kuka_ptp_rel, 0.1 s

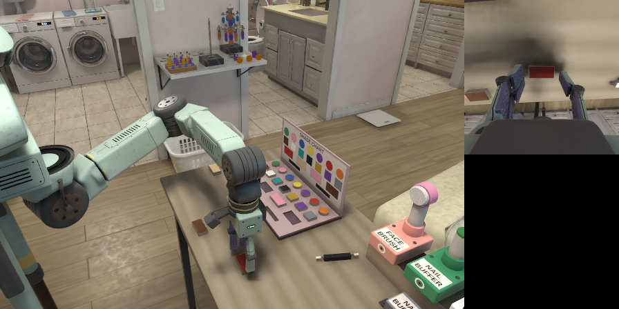R joints -14 104 80 113 73 94 96, 538 -309 883, -1 0 -100, -29 -96 0, 65. Torso joints 587. Base. Camera 202 -755 1492, 49 70 -52, 81 -59 -3

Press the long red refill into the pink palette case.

PTP_REL {A1 0.00, A2 -0.18, A3 0.25, A4 0.15, A5 0.25, A6 -0.19, A7 -0.07}
